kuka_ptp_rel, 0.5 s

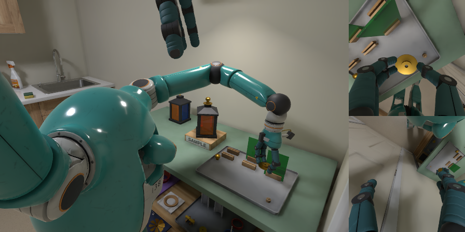R joints -6 146 82 87 -37 116 152, 237 -178 550, 25 0 -97, 0 100 0, 126, tips 0 -75 146, 12 74 147, -12 74 147. L joints 102 57 -90 92 -78 78 -20, 505 177 115, 0 1 -100, 27 -96 -1, 40, tips 0 29 146, 12 -28 147, -12 -28 147. Torso joints 477. Base. Camera 275 -481 561, -15 91 -38, 99 16 0

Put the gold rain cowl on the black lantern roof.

R: PTP_REL {A1 -0.31, A2 -0.01, A3 -0.12, A4 0.15, A5 -0.01, A6 -0.23, A7 -0.10}
L: PTP_REL {A1 1.55, A2 16.50, A3 -0.41, A4 4.95, A5 3.34, A6 3.52, A7 -5.35}
L: GRIP(25.5)
SET_torso({t1 1.0})
